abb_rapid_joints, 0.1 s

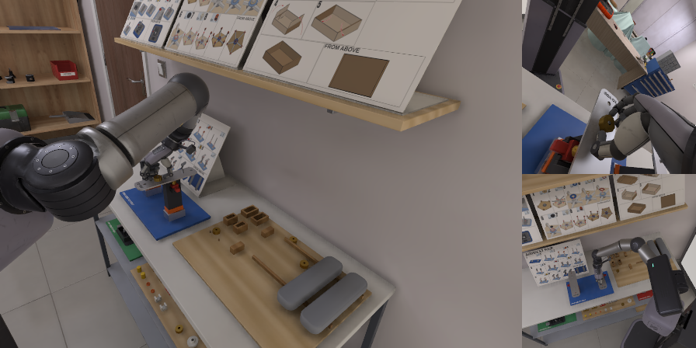R joints 113 24 35 75 -10 -66 -115, 494 -79 170, 0 0 -100, -54 84 0, 18, tips 14 18 91, 14 61 91, 6 37 62, -8 34 55. Torso joints 820. Base. Camera -292 -486 655, 88 9 -47, 13 -99 5
MoveAbsJ [112.9,23.6,34.8,74.9,-10.4,-65.9,-114.7], vmax, fine, tool0;
g_MoveTo 18.4;
Set_thumb [14.1,17.8,90.7];
Set_index [13.9,60.8,91.4];
Set_middle [5.7,36.8,61.9];
Set_ring [-8.2,33.8,55.3];
Set_torso [819.8];
Set_base [0.0,0.0,0.0];

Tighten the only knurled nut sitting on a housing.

MoveAbsJ [112.8,23.4,34.9,74.5,-10.5,-66.3,-114.9], vmax, fine, tool0;
g_MoveTo 18.0;
Set_thumb [14.0,17.1,90.7];
Set_middle [5.7,36.6,61.3];
Set_ring [-8.2,33.9,54.7];
